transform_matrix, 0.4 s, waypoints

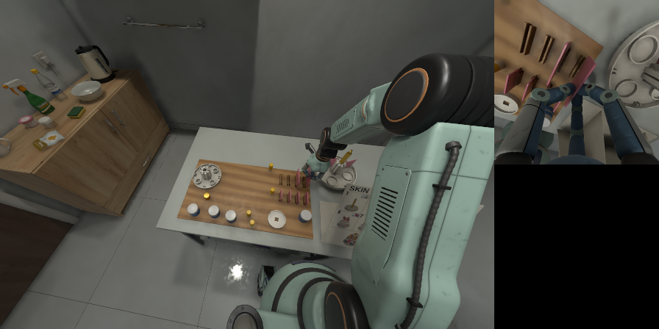R 467 -22 887, 0 0 -100, 0 -100 0, 1, tips 0 -10 146, 6 5 146, -6 4 146. Base. Camera 39 220 1559, 55 8 -83, 14 -99 0
matrix: 1.000 -0.003 0.004 0.467 -0.003 -1.000 -0.003 -0.022 0.004 0.003 -1.000 0.887; gripper: 0.001; thumb: 0.000 -0.010 0.146; index: 0.006 0.005 0.146; middle: -0.006 0.004 0.146
base: 0.000 0.000 0.000

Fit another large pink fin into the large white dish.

matrix: 0.972 0.233 -0.008 0.474 0.233 -0.972 0.018 -0.101 -0.004 -0.019 -1.000 0.956; gripper: 0.000; thumb: 0.000 -0.004 0.143; index: -0.001 -0.001 0.141; middle: 0.000 0.000 0.142
